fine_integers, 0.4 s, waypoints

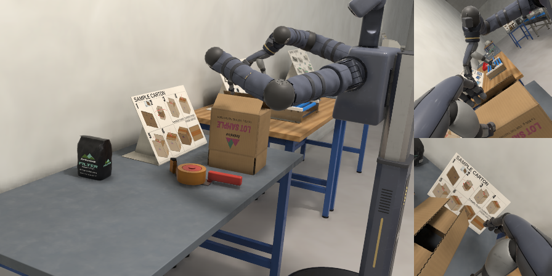R 496 35 1134, 0 0 -100, 99 10 0, 96, tips 15 -13 123, 21 106 124, 4 106 125, -13 107 122, -28 104 102. L 464 250 1135, 5 -47 -88, -10 88 -47, 45, tips 15 -17 124, 21 -78 125, 4 -76 125, -12 -75 121, -27 -77 109. Base. Camera -361 1926 1446, 47 -84 -27, -86 -50 7
49598,3523,113401,21050,23290,-7,9600,1481,-1274,12256,2092,10600,12410,381,10633,12497,-1261,10717,12176,-2836,10442,10221,46423,25009,113479,-1660,30171,-7529,4514,1460,-1693,12443,2067,-7799,12517,400,-7614,12539,-1245,-7530,12128,-2724,-7739,10918,0,0,0

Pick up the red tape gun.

49585,3500,113418,21050,23290,-6,9600,1551,-1245,12262,2103,10630,12427,374,10639,12492,-1257,10715,12179,-2803,10428,10219,46405,25003,113489,-1660,30172,-7529,9600,1451,3591,10713,2087,-12852,10769,393,-12733,11065,-1253,-12579,10795,-3078,-12069,8818,-1,0,-1
